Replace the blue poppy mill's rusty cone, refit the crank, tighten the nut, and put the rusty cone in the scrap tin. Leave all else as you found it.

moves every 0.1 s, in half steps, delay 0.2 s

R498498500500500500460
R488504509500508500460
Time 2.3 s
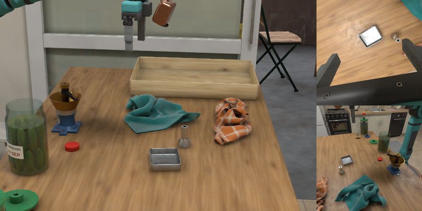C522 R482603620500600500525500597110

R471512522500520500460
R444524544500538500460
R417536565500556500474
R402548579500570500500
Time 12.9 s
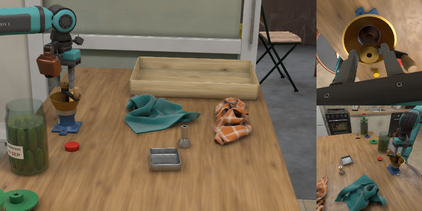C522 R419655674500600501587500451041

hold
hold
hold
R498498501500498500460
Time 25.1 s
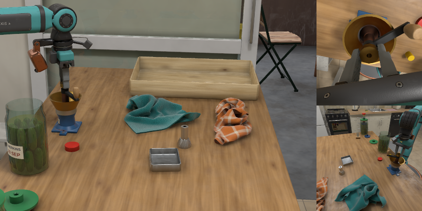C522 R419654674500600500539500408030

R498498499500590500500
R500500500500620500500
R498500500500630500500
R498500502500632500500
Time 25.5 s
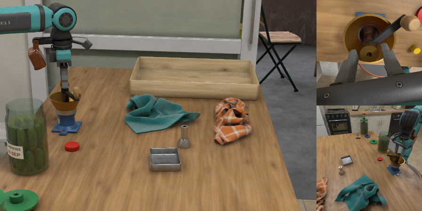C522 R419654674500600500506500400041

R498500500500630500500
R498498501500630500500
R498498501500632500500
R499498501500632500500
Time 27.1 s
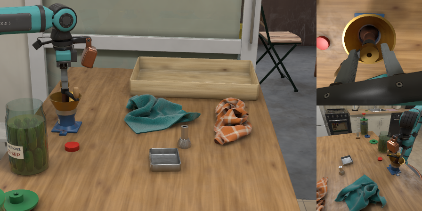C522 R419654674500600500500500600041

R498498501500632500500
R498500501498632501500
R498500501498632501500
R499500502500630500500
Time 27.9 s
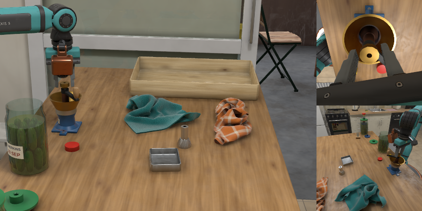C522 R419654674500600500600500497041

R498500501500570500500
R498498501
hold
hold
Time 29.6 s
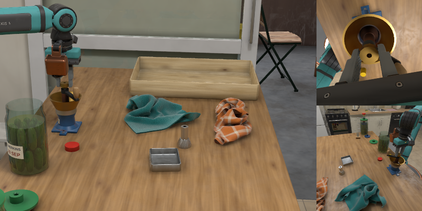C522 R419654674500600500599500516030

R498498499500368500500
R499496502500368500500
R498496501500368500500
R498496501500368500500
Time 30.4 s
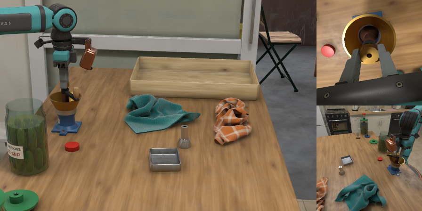C522 R419654674500600500480500598030

R499496502500368500500
R499496502500368500500
R498494501500368500500
R498494501500368500500
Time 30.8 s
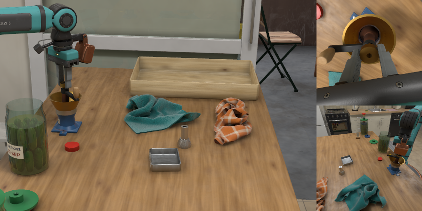C522 R419654674500600500416500554030

R498494501500368500500
R498494500500368500500
R498494502500368500500
R497494501500368500500
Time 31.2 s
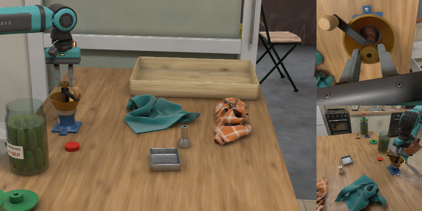C522 R419654674500600500403500476030

R497494501500368500500
R499494501500368500500
R498494501500368500500
R498494501500368500500
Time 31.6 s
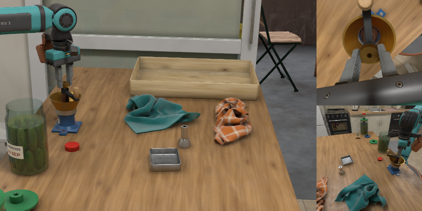C522 R419654674500600500450500414030

R498492500500370500500
R498492500500404500500
R498492500500446500500
hold
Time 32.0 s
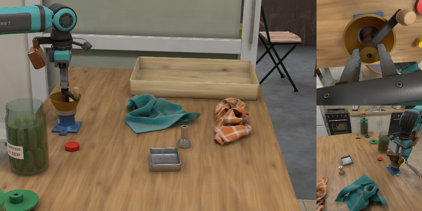C522 R419654674500600500526500403030

hold
hold
R497494501500504500511
R497494501500516500500
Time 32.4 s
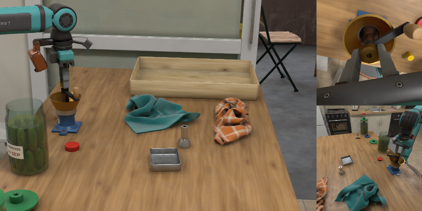C522 R419654674500600500540500408030

R497494501500552500500
R500498500500592500500
R500500500500620500500
R498500500500630500500
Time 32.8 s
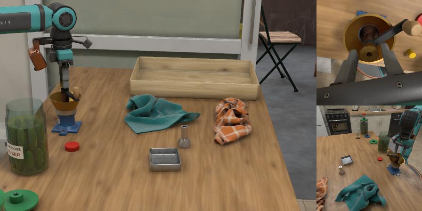C522 R419654674500600500523500403041

R498500500500632500500
R498500500500632500500
R498500501500632500500
R498500501502632499500
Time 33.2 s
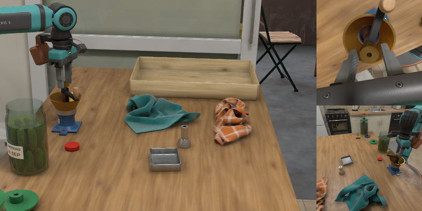C522 R419654674500600500448500415041

R497500500501632498500
R497500501501632498500
R497500501500632500500
R498500500500632500500
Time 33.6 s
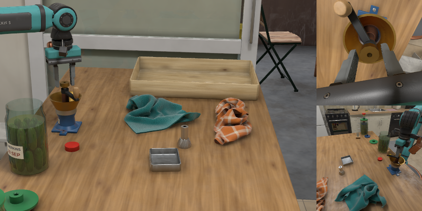C522 R419654674500600500402500479041

R498500500500632500500
R498500501500632500500
R498498501500632500500
R498498501500604500500
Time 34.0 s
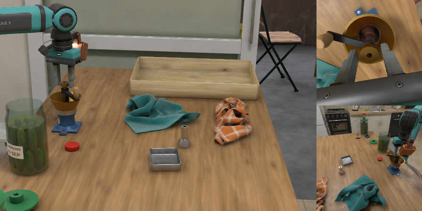C522 R419654674500600500417500556041

R499498502501562498500
hold
hold
hold
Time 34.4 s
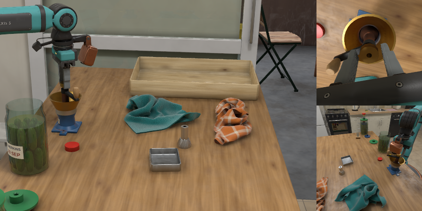C522 R419654674500600500460500592041

R498500499498498499460
hold
hold
hold
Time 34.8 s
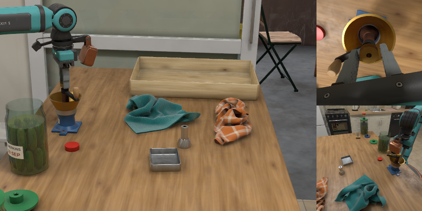C522 R419654674500600500461500592031

hold
R497498501500474500500
R498498499500430500500
R498498499500394500500
R497496501500376500500
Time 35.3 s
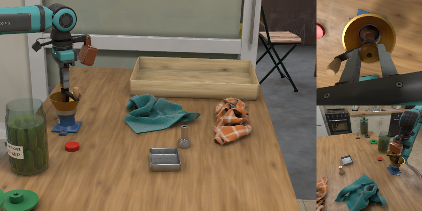C522 R419654674500600500447500585030

R497496500499372499500
R497496500500372500500
R498496501500372500500
R498494500500372500500
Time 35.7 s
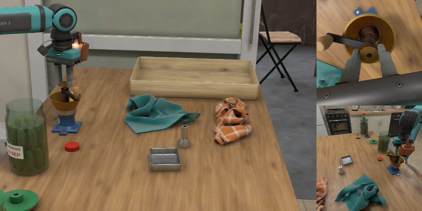C522 R419654674500600500403500524030

R498494500500370500500
R498494500500370500500
R498492499500370500500
R498492499500372500500
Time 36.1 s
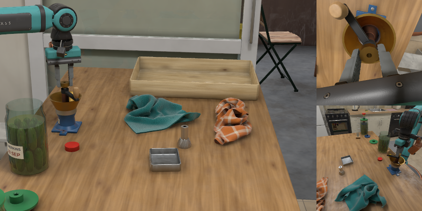C522 R419654674500600500414500449030

R500492500500372500500
R500492500500372500500
R498490501499370498500
R498492500500372500500
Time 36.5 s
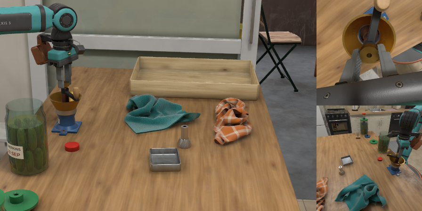C522 R419654674499600500476500403030

R498496500500398500500
R498498500500442500500
hold
R497498501
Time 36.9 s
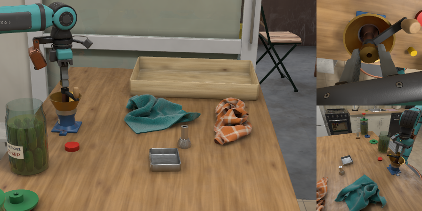C522 R419653674500600500538500407030

R499498502500498500500
hold
hold
R497496501500502500500
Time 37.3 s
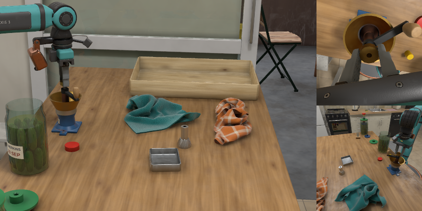C522 R419653674500600500540500408030

R498480504500510500500
R498460510500524500500
R501446535500554500500
R501444562500584500500
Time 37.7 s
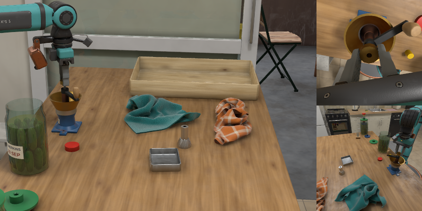C522 R419651674500600500537500407030

R503458586500602500500
R504478597500608500500
R504504600502610500500
R501530598502612500500
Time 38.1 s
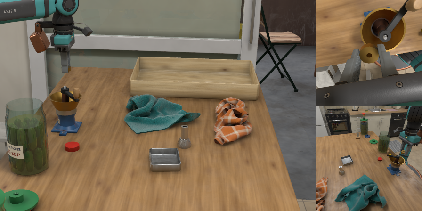C522 R420643687500600499480499402030

R501552592502614499500
R501576579502618499500
R501594568502622499500
R499608553501628498500
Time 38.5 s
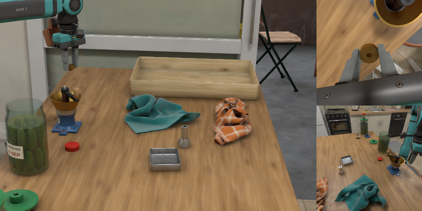C522 R420650703500600499422499437030

R499616540503630499500
R498622527502632501500
R498624518502630500500
R499616510500616500500
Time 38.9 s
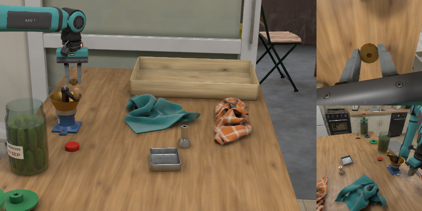C522 R421670711500600500401500511030

R497600503499596498500
R497574499501562497500
R497550500
R499524498
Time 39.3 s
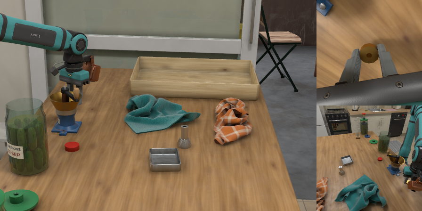C522 R421689713500600499425500566030

hold
R499500499500500500500
hold
hold
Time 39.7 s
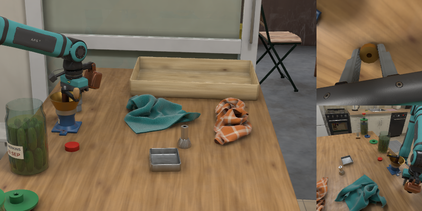C522 R421692713500600500427500569030

R499500499500500500514
hold
hold
hold
R497482500500502500500
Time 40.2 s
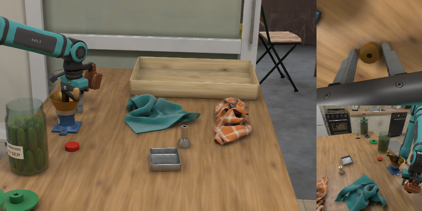C522 R421692713500600500428500569044

R497458500500508500500
R499420493500532500500
R497384480500568500500
R497362462500600500500
R495356439500618500500
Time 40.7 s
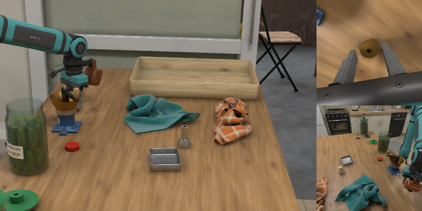C522 R421684712500600500435500576044

R493364416500624500500
R494376394498626499500
R491396379498624500500
R491414368498622500500
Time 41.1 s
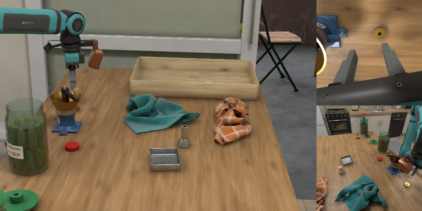C522 R420660701500600501500499600044

R491440378498608501500
R495468402498584501500
R497490435497554500500
R499500467497528500500
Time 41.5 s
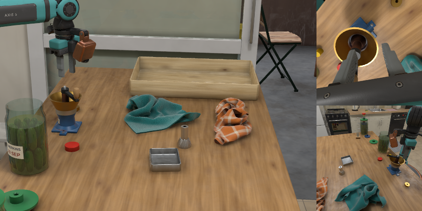C522 R419646680500600501565499576044

hold
hold
hold
hold
